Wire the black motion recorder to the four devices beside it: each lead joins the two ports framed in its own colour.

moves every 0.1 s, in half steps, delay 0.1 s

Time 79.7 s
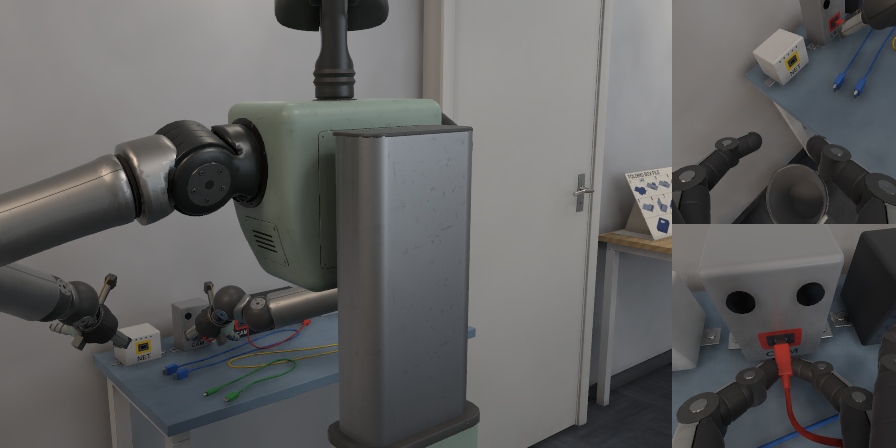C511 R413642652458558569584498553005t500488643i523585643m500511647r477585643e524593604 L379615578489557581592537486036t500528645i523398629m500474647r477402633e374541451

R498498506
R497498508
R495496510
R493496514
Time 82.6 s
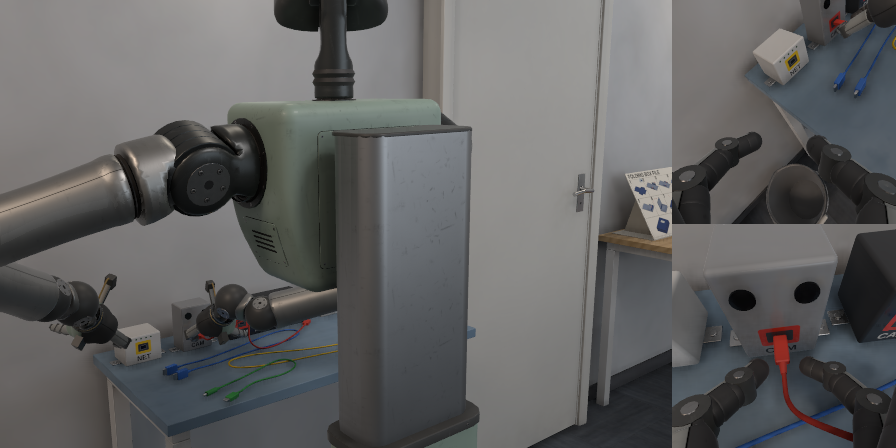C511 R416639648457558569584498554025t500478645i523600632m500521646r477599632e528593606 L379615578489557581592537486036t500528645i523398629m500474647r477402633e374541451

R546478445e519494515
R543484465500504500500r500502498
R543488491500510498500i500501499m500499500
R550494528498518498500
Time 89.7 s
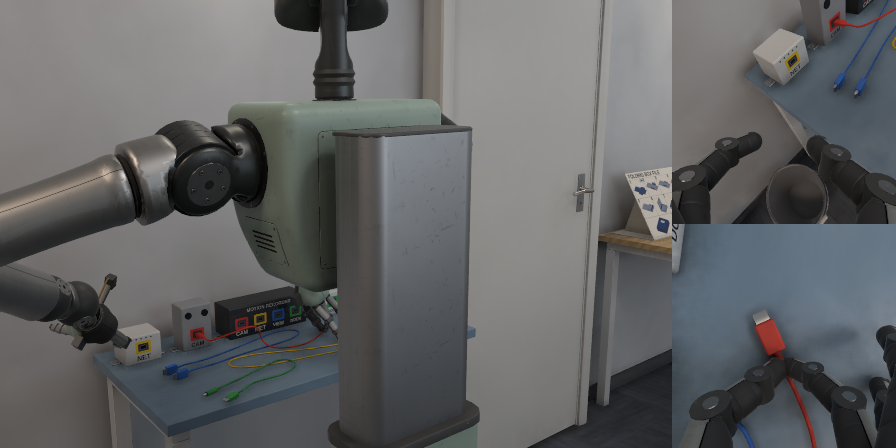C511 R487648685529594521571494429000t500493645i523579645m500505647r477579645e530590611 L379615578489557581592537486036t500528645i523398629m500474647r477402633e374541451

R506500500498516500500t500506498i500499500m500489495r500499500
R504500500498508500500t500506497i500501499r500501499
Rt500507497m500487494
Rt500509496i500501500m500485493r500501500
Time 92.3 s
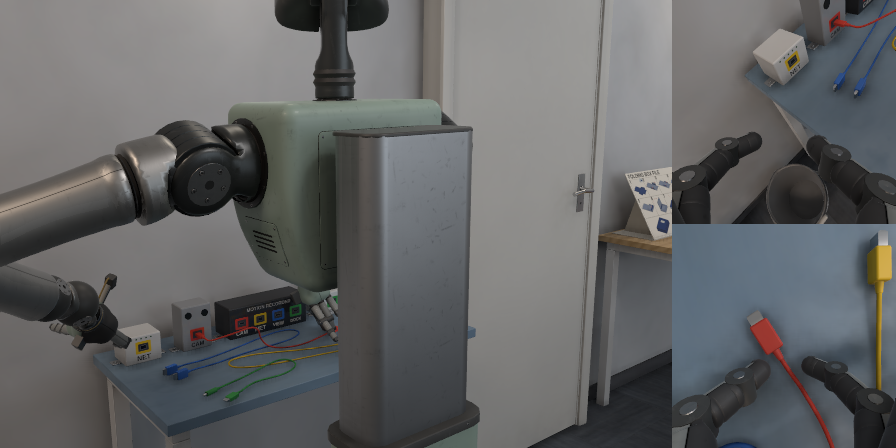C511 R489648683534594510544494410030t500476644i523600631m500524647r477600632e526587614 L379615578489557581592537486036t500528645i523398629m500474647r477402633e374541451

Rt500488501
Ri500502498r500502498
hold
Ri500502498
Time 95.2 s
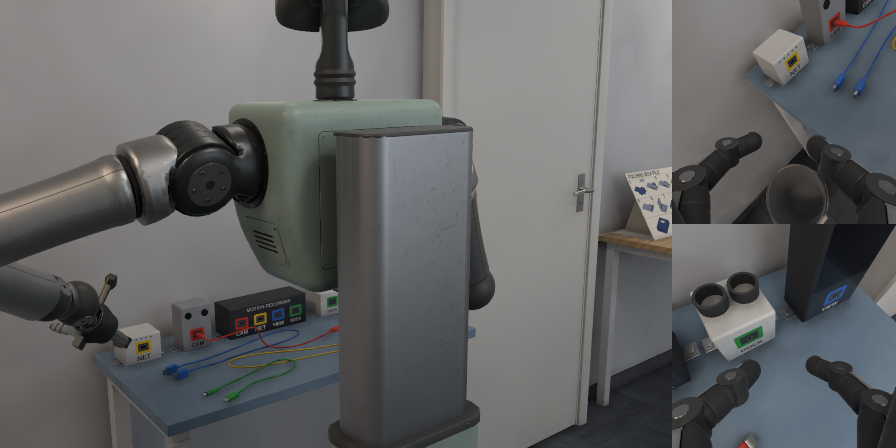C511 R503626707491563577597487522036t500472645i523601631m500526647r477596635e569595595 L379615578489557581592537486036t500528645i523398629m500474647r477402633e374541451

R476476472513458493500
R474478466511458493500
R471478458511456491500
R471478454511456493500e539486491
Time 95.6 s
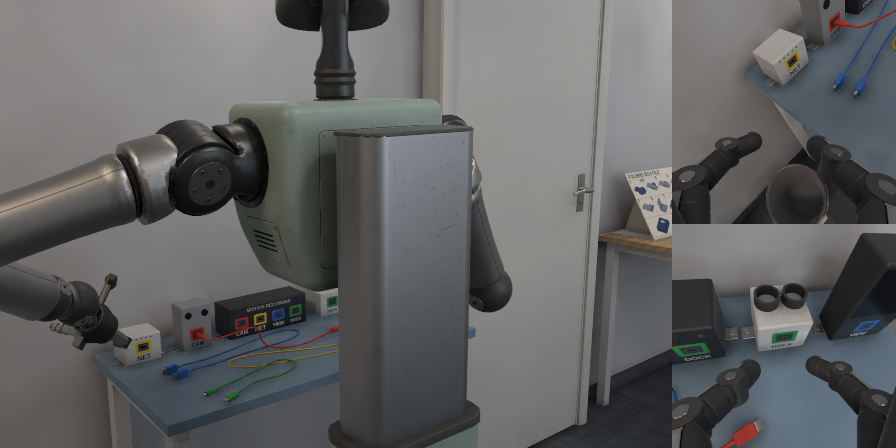C511 R497621699471558576584478549036t500472645i523601631m500526647r477596635e576594590 L379615578489557581592537486036t500528645i523398629m500474647r477402633e374541451

R472480446509454493500e542482495
R472482442509454493500e542478497
R471486434506454494500e542476499
R473486428506456494500e542474503
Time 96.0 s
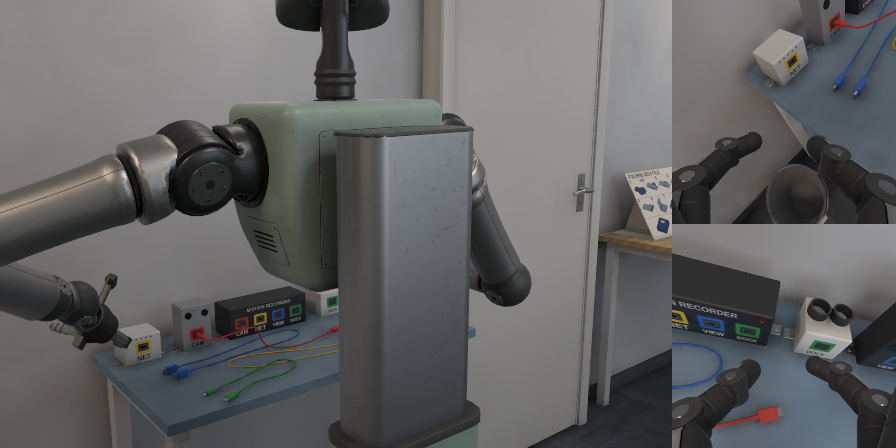C511 R489617687449556566562470573036t500472645i523601631m500526647r477596635e586590589 L379615578489557581592537486036t500528645i523398629m500474647r477402633e374541451

R476486422506456494500e542470503
R478488416504454494500
R483490412502454494500
R485490409502456496500
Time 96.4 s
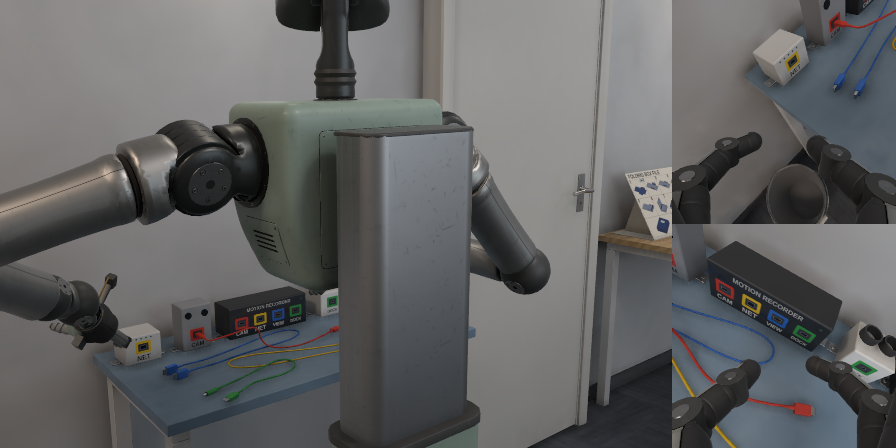C511 R484615668433556548533464588036t500472645i523601631m500526647r477596635e595583590 L379615578489557581592537486036t500528645i523398629m500474647r477402633e374541451

R490492423502464496500
R494496443500474498500
R496498468500484498500
R499498490500494500500
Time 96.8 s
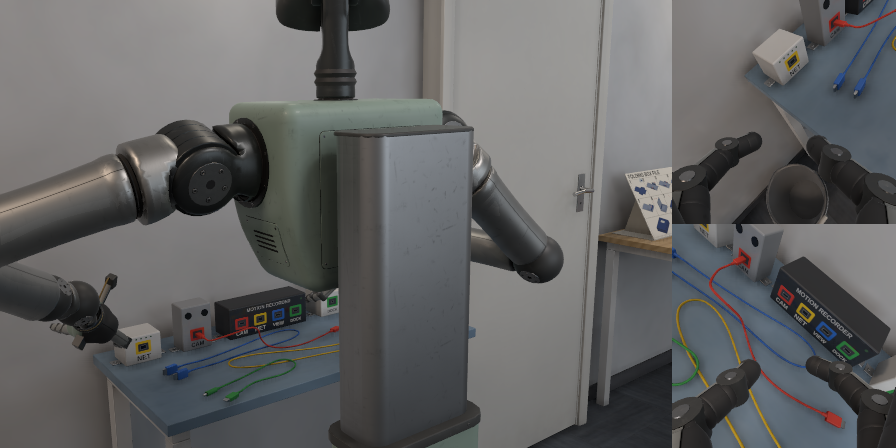C511 R482614655426557534514463592036t500472645i523601631m500526647r477596635e600579590 L379615578489557581592537486036t500528645i523398629m500474647r477402633e374541451

hold
R502498500
hold
B500494500
B500482500
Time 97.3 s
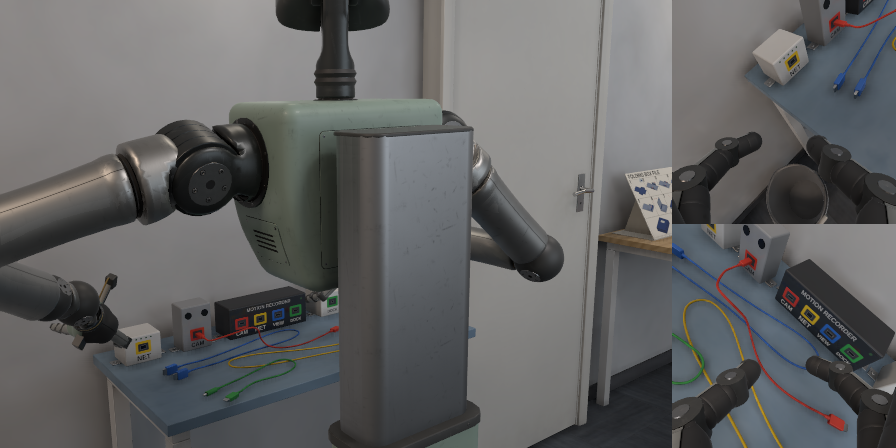C511 R482614655425557534513463592036t500472645i523601631m500526647r477596635e600579591 L379615578489557581592537486036t500528645i523398629m500474647r477402633e374541452

B500466500
B500453500
B500445500
B500444500
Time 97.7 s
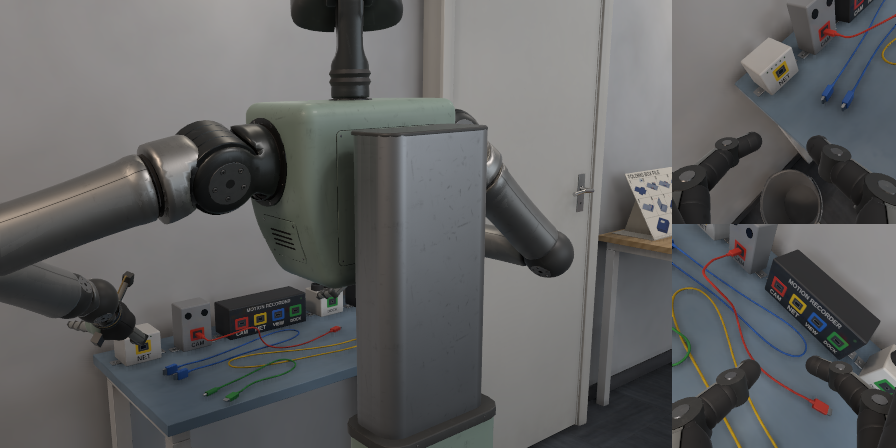C511 R494614665425557534513463592036t500472645i523601631m500526647r477596635e615578601 L391615587489557581592537486036t500528645i523398629m500474647r477402633e389541463

B500449500
B500459500
B500473500
B500489500
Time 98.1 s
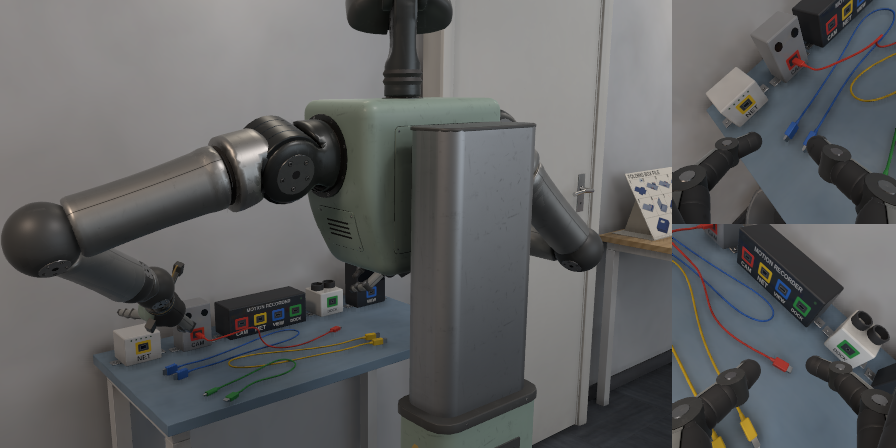C511 R512614678425557534513463592036t500472645i523601631m500526647r477596635e629579613 L409615600489557581592538486036t500528645i523398629m500474647r477402633e404541473

hold
hold
Rt500498501m500503501r500503498 B500499500
Rt500487504m500514503
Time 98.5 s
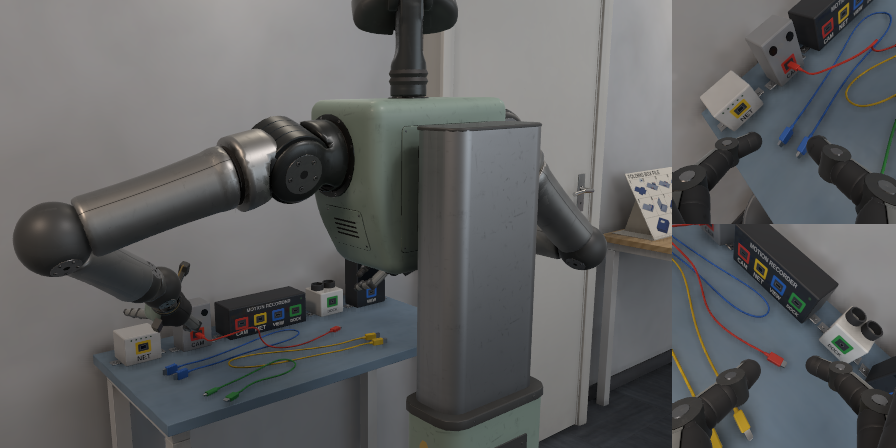C511 R511613677425557534513463592036t500472645i523601631m500526647r477596635e630579613 L408615600489557581592537486036t500528645i523398629m500474647r477402633e404541474

Rt500474504m500531503r500506494
Rt500462501m500541500r500505496
Rt500465497m500535496r500504496
Rt500476496
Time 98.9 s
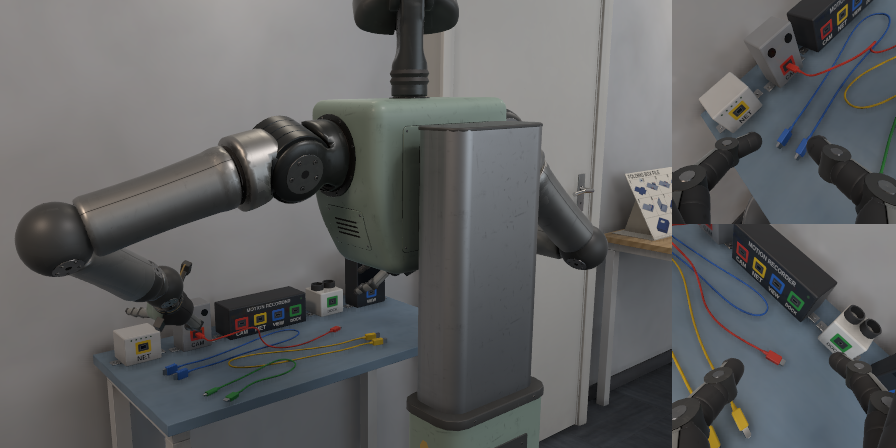C511 R513614678425557534513463592098t500445650i523601631m500560650r477601630e630579613 L410615601489557581592537486036t500528645i523398629m500474647r477402633e404541474

Rt500485496m500509497r500501499
hold
hold
R500502502508492495500t500500499i500502498m500498500 L512498505500502498500t500502500m500498500
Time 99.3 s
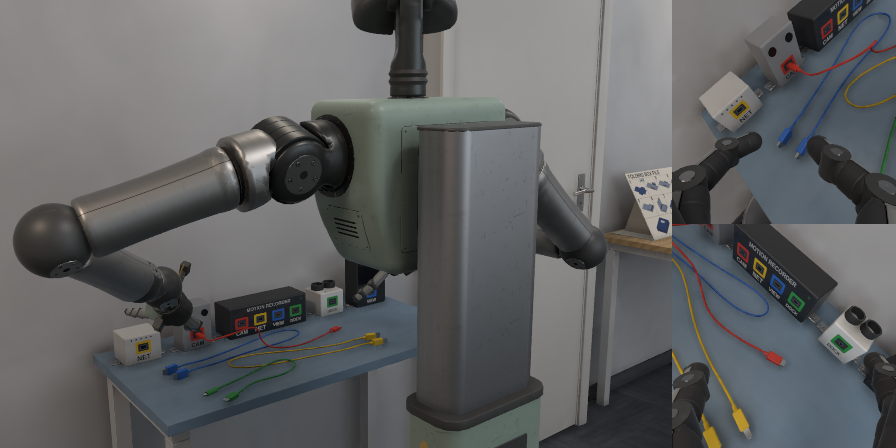C511 R512614678425557534513463592126t500426646i523601631m500574647r477602629e630579613 L410615601489557581592537486036t500528645i523398629m500474647r477402633e404541474

R498504502517482485500t500505499m500494500 L523500514500502496500t500503500m500496500
R494510504528468476500t500508500m500491500 L540500525498504494500
R491514507536456469500t500510500m500490500 L554502534499506492500
R491516509541448465500t500510500m500490500 L559502539499508490500
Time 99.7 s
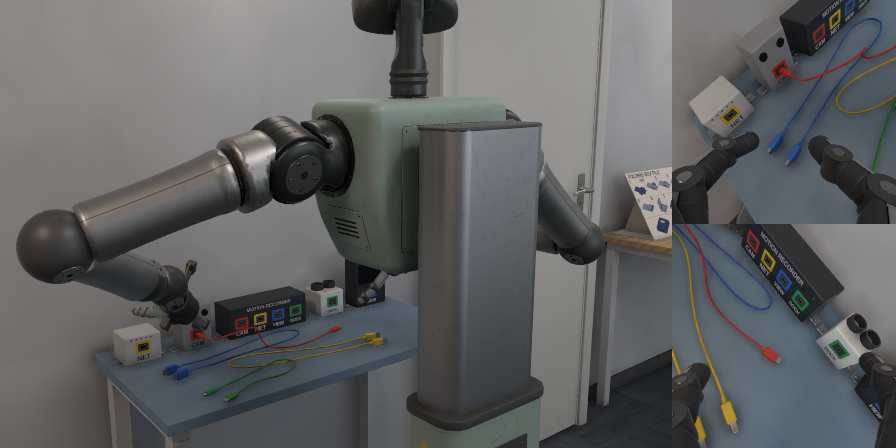C511 R511616679428562530491448585117t500431645i523600632m500566647r477603629e629575622 L416615605493558581593534484041t500530645i523398629m500471647r477402633e404547478

R491516509543446465500t500509500m500489500 L559500539497508490500t500501500
R491516507541444467500t500507500m500489500 L559500539497508490500
R491514507541440467500t500506500m500489500 L561500539499506490500
R489514509538440469500t500506499m500489499 L559502537499506490500
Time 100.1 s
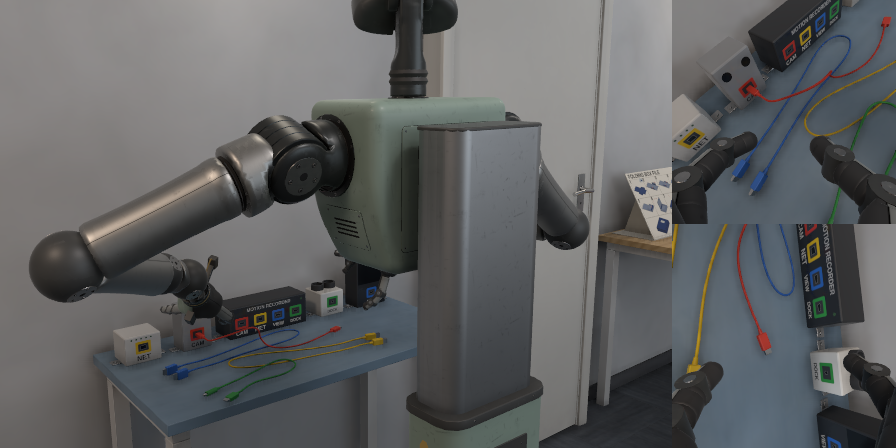C511 R509620681434572522446434553094t500441646i523600632m500553647r477603629e624570634 L429616614502559580594526478043t500531645i523398629m500470647r477402633e405556486

R489516509536438471500t500507499m500489495 L559502537499508490500
R489516507534436472500t500508499m500488490 L561502539499508490500e504536552
R489516507534436474500t500508500m500489487 L559502539497508490500
R489516507532434476500t500509497m500490488 L559500539497508490500
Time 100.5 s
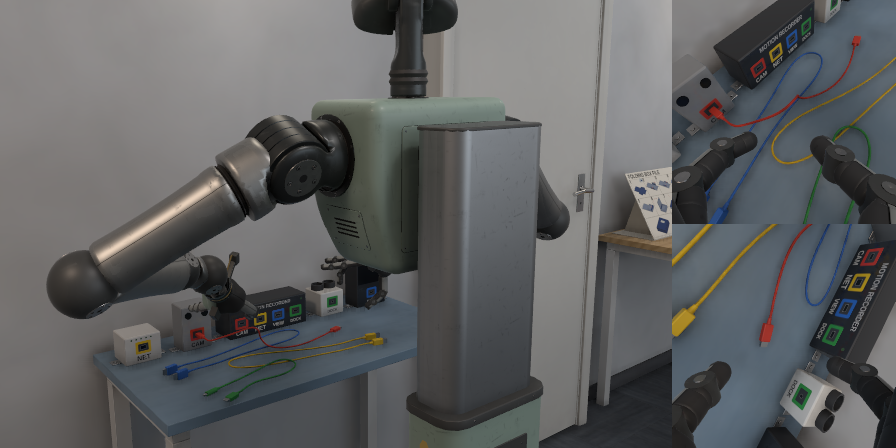C511 R507624683442580514419441503071t500449645i523600632m500538640r477603629e615568643 L442617622511560579594519473043t500531645i523398629m500470647r477402633e406564496

R489514507530432478500t500509494m500490493 L559500537499506490500
R489514507528432480500t500509491m500490497 L559502537499506490500
R489516507528430480500t500509488m500494499 L561502537499508490500
R489516509525430482500t500510489m500495500 L559502539499508490500
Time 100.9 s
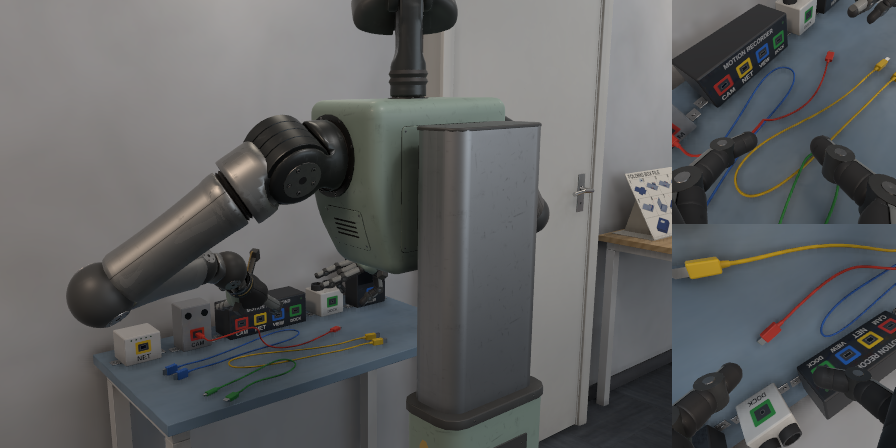C511 R504628685451587505424459450048t500460639i523600632m500526631r477603629e605566651 L455618631520560578594511468043t500531645i523398629m500470647r477402633e409572507

R487516509525426484500t500510492m500497500 L559502539497508490500e516524557
R487516507521426486500t500508496e447476534 L557502536497508490500e516520557
R490516505519426487500t500507499e447468536 L556500534499506490500e518518554
R489514509519426489500t500506501e445462538 L544502525499504492500
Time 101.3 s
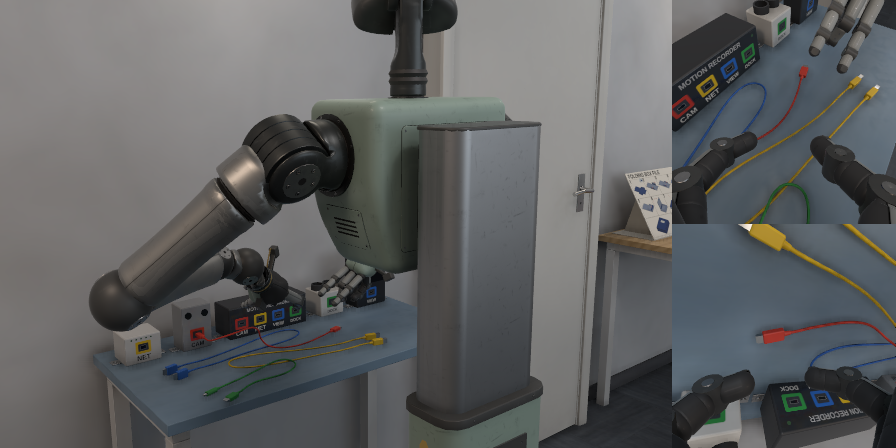C511 R502632687460592496460479411033t500471628i523600632m500522631r477603629e594561658 L468619640529560575593503462043t500531645i523398629m500470647r477402633e413577519

R489516507517424489500t500505500m500498499r500499501e441460536 L529498516500504496500
R489514507515426491500t500506499i500500499m500494497r500496504e438464529 L514498507
R487514507513424493500t500501500i500503497m500500499r500501500e432474521
R487516507510424495500m500502501r500501499e428470519
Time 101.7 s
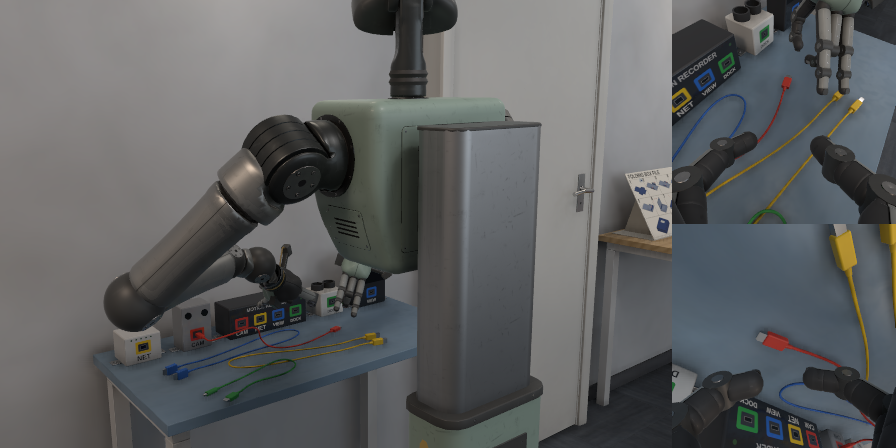C511 R500636689471595488513492401024t500477628i523598633m500519629r477601630e582554664 L474619644532559574592500460043t500531645i523398629m500470647r477402633e414578522

R487518507508422497500i500503498e423468516
R489516507506424498500e419468514
R490518505504432500500i500504496r500503497e421466510
R494524506502452500500i500503497e432476503
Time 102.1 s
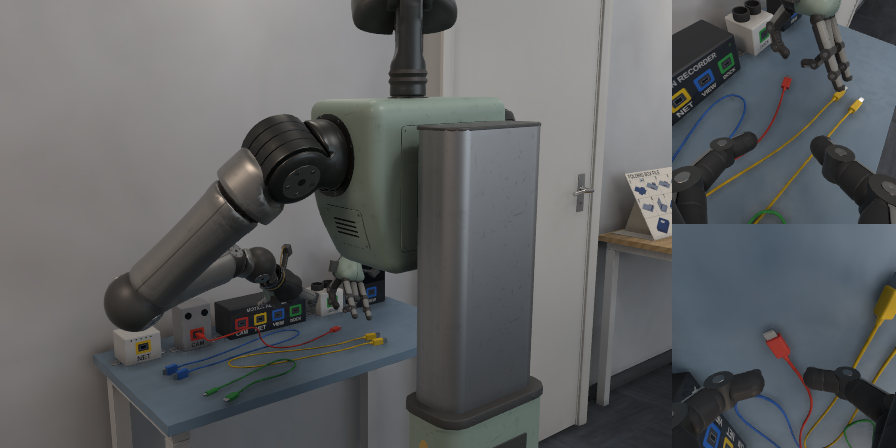C511 R497640691482596480564496424028t500476629i523600631m500522631r477600631e566547667 L473619643532559574592500460043t500531645i523398629m500470647r477402633e414578522

R498530502502470500500i500502498e446494498
R500528498500486500500
R500520498
R502512496
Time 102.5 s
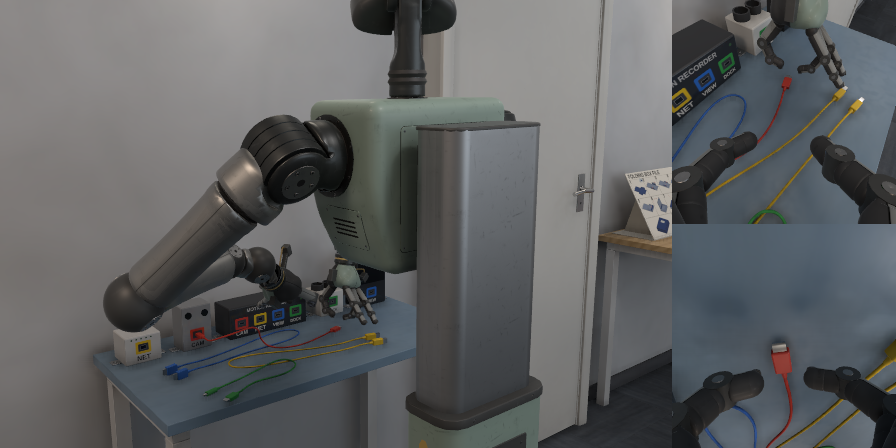C511 R496646691487596477578496438028t500476629i523602629m500522631r477600631e559546666 L473619643532559574592500460043t500531645i523398629m500470647r477402633e414578522

hold
hold
hold
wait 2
R498498496 L498500496
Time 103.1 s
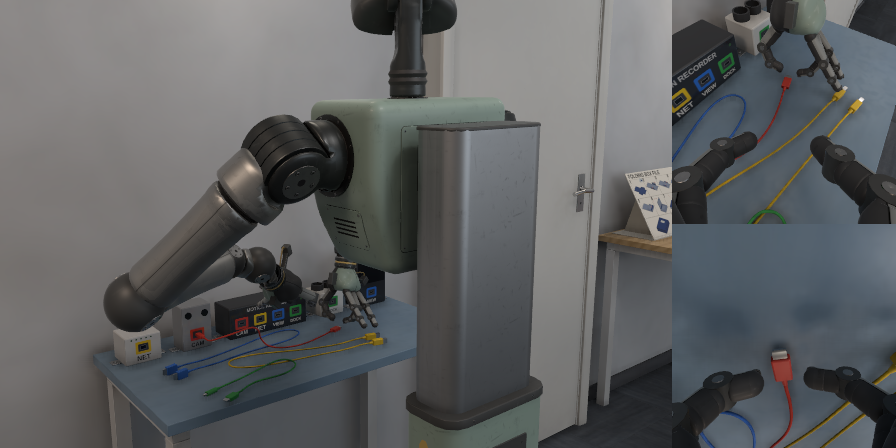C511 R496647691486596477578496438028t500476629i523602629m500522631r477600631e559547666 L473619643532559574592500460043t500531645i523398629m500470647r477402633e414578522

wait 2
L500498498
hold
R502500498
R500506496502496500500
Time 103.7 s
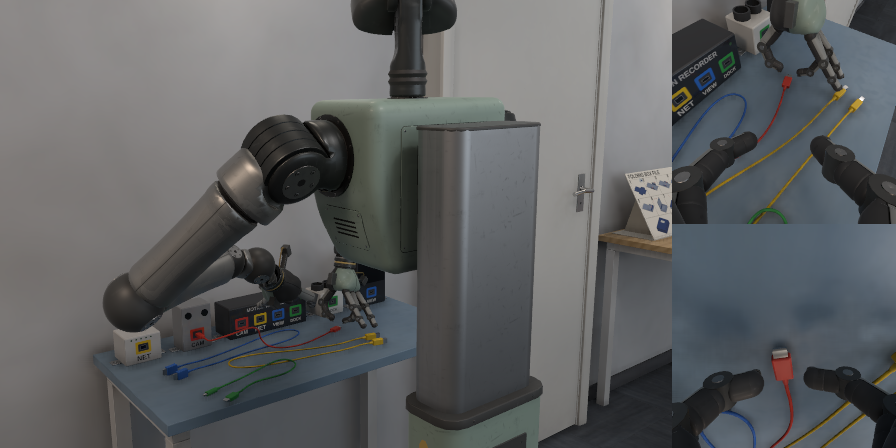C511 R496647691486596477578496438028t500476629i523602629m500522631r477600631e559547666 L473619643532559574592500460043t500531645i523398629m500470647r477402633e414578522

R498514496502494500500
R498518496500494500500
R498518496500496500500
R500512496
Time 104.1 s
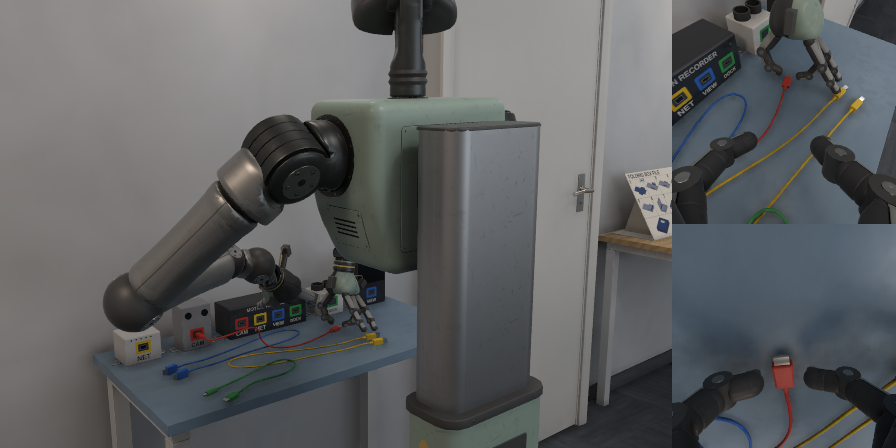C511 R496651691487597477580496441028t500476629i523602629m500522631r477600631e556549665 L473619643532559574592500460043t500531645i523398629m500470647r477402633e414578522

R500508496r500502498
R502504496r500502498
Rr500502498
hold
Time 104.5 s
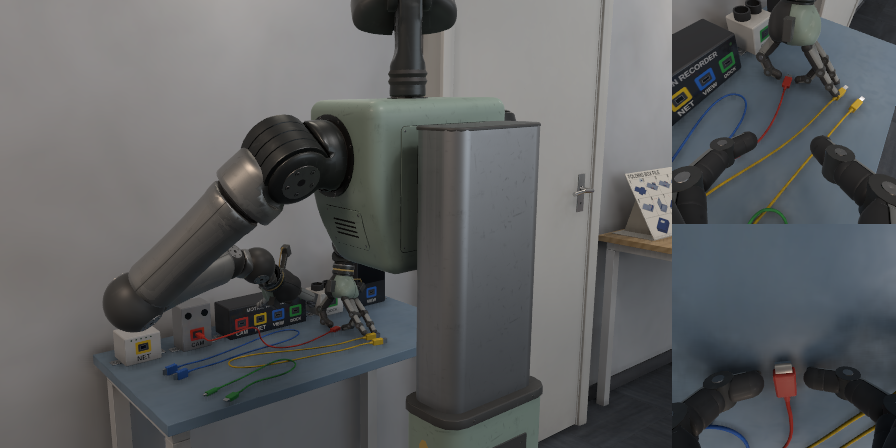C511 R495652691488596477581496441028t500476629i523602629m500522631r477602630e555549665 L473619643532559574592500460043t500531645i523398629m500470647r477402633e414578522

hold
Rt500503500m500496500r500501499
Rt500505500m500495500
Rm500495500
Rt500504500m500495500
Rm500495500
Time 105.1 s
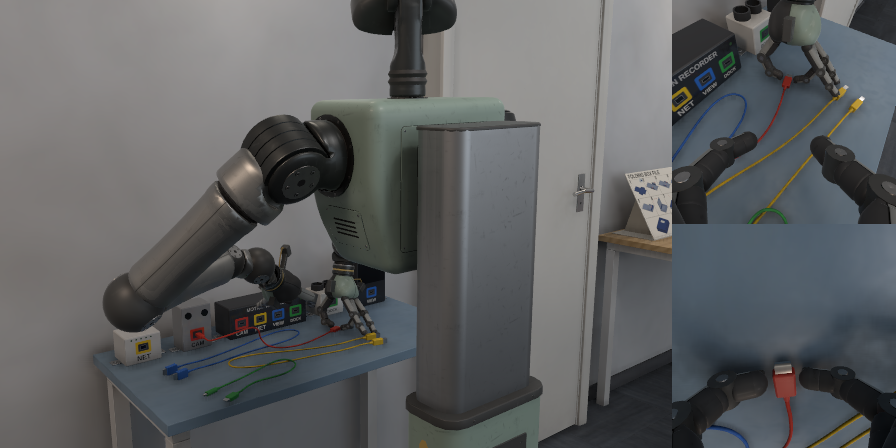C511 R495652691488596477581496441020t500480629i523602629m500518631r477602630e554549665 L473619643532559574592500460043t500531645i523398629m500470647r477402633e414578522

Rt500503500m500495500
Rt500503500m500495500
Rt500499500m500499499
Rt500502498i500498502m500494496r500499500
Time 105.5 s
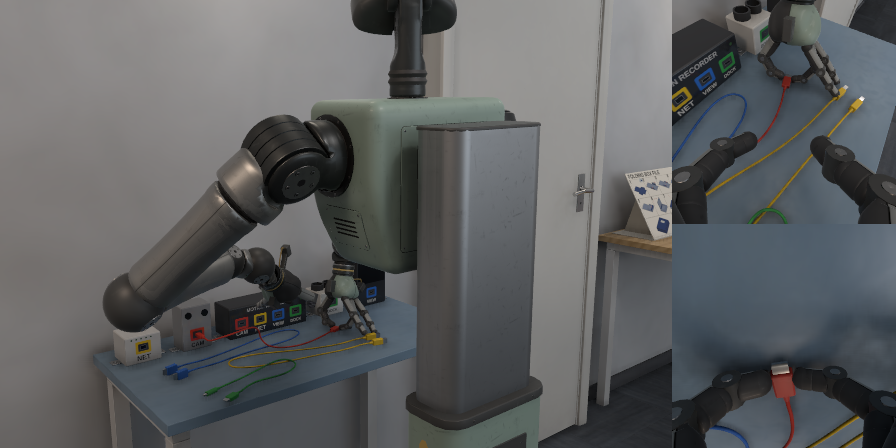C511 R495652691488596477581496441014t500482629i523602629m500514631r477602630e555549665 L473619643532559574592500460043t500531645i523398629m500470647r477402633e414578522

Rt500506496i500494505m500489493r500496503
Rt500509495m500486492r500493506
Rt500508496i500494505r500492507
Rt500509496i500494505m500486493r500493505
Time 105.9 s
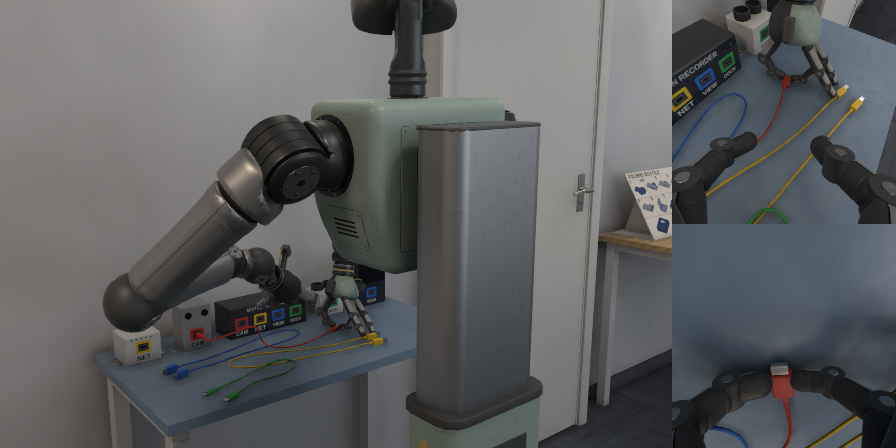C511 R496652690488596476581495441012t500483628i523599633m500512630r477597634e554549665 L473619643532559574592500460043t500531645i523398629m500470647r477402633e414578522

Ri500494505r500493505
Ri500494505
Ri500494505
Ri500493505
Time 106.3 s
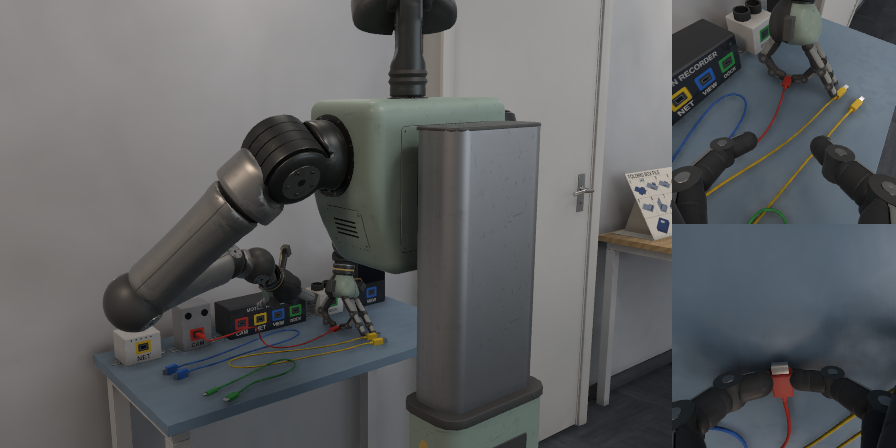C511 R496652690489596476580495441011t500483628i523596635m500512630r477596635e554549665 L473619643532559574592500460043t500531645i523398629m500470647r477402633e414578522

Ri500492506
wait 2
R498498500 L502498500
R498490500 L506500502
R498478500r500493505 L510502507
R500460498r500493504 L515504511
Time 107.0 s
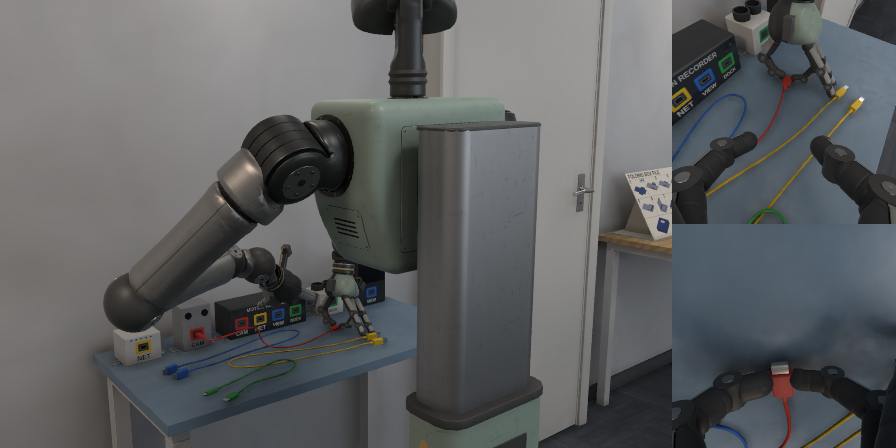C511 R496651690489597477581495441011t500483628i523592638m500512630r477591638e556548665 L474619644532559574592500460043t500531645i523398629m500470647r477402633e415579523

R497448484502496502500t500506497m500490494r500494504 L519504515
R491444463502492502500t500504499m500494497r500495503e525470514 L519506515
R480448442502488504500r500496502e523472512 L519506513
R474456424500482504500r500499501e509472509 L517506513
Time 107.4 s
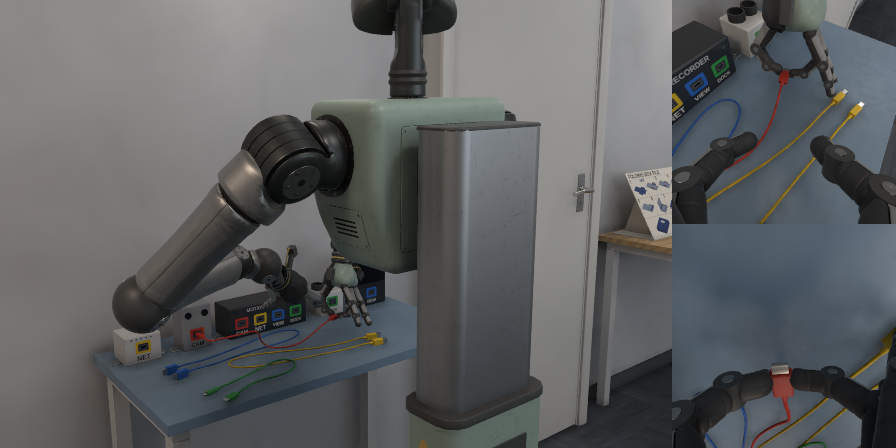C511 R494640686488597478583498444012t500483629i523589640m500512630r477585642e563542668 L477621647532559574592500460043t500531645i523398629m500470647r477402633e417581527

R472464414500480502500t500504498r500499500e498474506 L515508513
R470464414500480502500e492480503 L513512515500500498500
R476470426500484502500r500501499 L509514513
R484480447500488502500r500498501 L507512509
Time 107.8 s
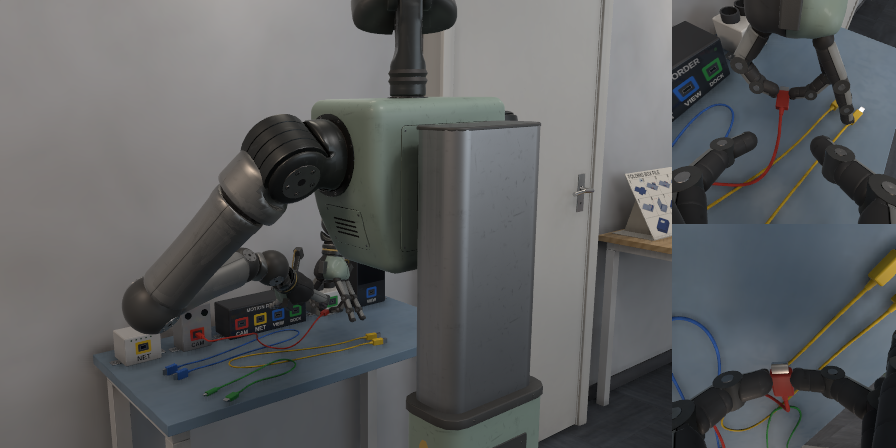C511 R488632668489597477590500457012t500482629i523589640m500512630r477583643e563538669 L480623651532559574592500460043t500531645i523398629m500470647r477402633e420583530

R490486471500492502500r500497501 L504506504
R497492488 L502502500
hold
Rr500497501
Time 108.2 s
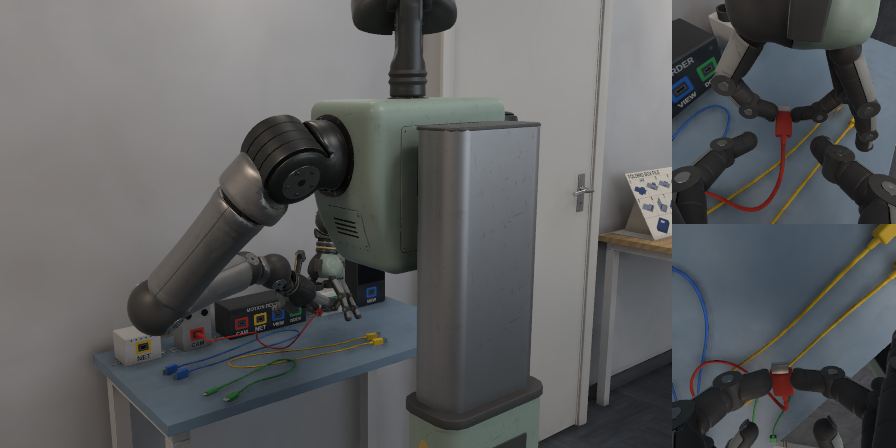C511 R486630663489597476592500461012t500482629i523589640m500512630r477580644e563537669 L481624652532559574592500460043t500531645i523398629m500470647r477402633e421583531

hold
L502504502500498500500t500496500m500504500
L507514511500496500500t500495500m500505500
L511520517502496498500t500495500m500505500
L511522519502496498500t500495500m500505500
